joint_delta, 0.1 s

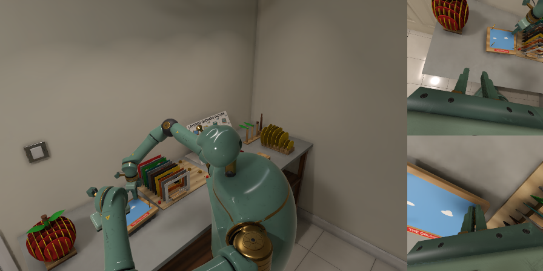R joints -50 135 19 85 -72 56 5, 516 -430 65, 0 -2 -100, -10 -100 2, 4. L joints 99 27 -65 104 117 -100 54, 513 17 316, 27 -46 -84, -81 -59 6, 28. Torso joints 285. Base. Camera 258 685 952, -10 -89 -44, -99 13 -2

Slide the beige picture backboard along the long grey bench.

R572505487584466524572496 L499501500501500500500500 B500500500
